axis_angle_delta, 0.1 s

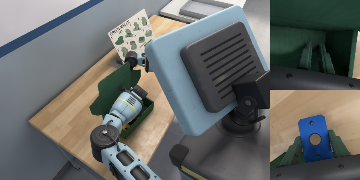R 679 -100 71, 19 37 -91, -1 -92 -38, 54. L 570 -115 20, 39 -28 -88, -12 -96 25, 14. Base. Camera 150 348 834, 44 -49 -75, -75 -66 0

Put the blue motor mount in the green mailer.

right position: 0.1 0.0 0.2; rotation: -0.33 -0.64 -0.69 0.5; gripper: 4.4
left position: 0.2 -0.1 -0.7; rotation: -0.93 -0.31 -0.21 0.2; gripper: 1.4
base: 0.0 0.0 0.0
